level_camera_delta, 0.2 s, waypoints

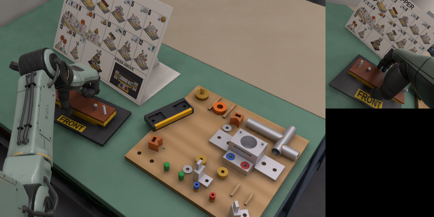R -242 762 756, -7 100 3, 50 1 87, 66, tips 19 13 149, 31 98 150, 8 98 150, -13 49 77. Base. Camera 819, 0 73 69, 100 1 0

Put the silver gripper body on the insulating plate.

R500500500500501500499t500501500i500500500m500500500r500500503 B500500500
